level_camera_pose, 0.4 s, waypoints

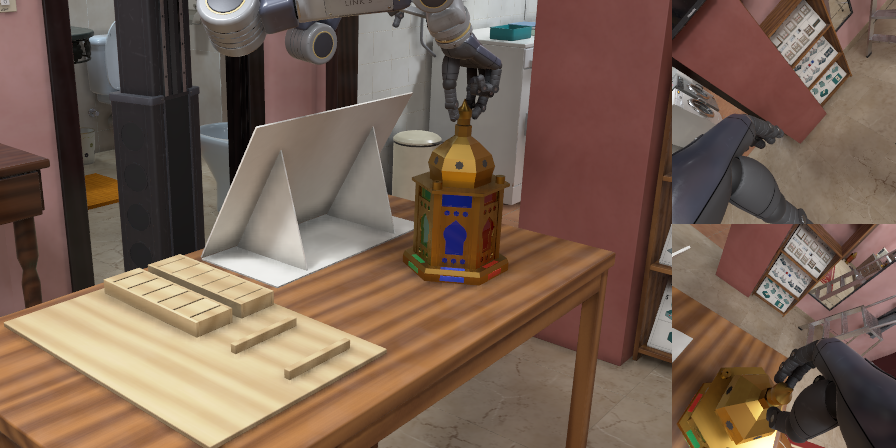R 213 275 1365, -1 100 -1, 72 1 69, 27, tips 15 26 124, 23 68 125, 6 68 125, -10 40 65, -22 39 59. L 196 199 2073, 0 100 0, -85 0 -53, 96, tips 15 12 123, 21 -106 124, 4 -106 125, -13 -107 122, -28 -104 102. Base. Camera 553, 0 33 94, 100 -1 0
R553569591499600499572501569027t500500500i500500500m500500500r500500500l500500500 L549550768500600500415500447096t500500500i500500500m500500500r500500500l500500500 B500500500

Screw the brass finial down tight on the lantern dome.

R554568591500600499514501599027r500500501l501501499
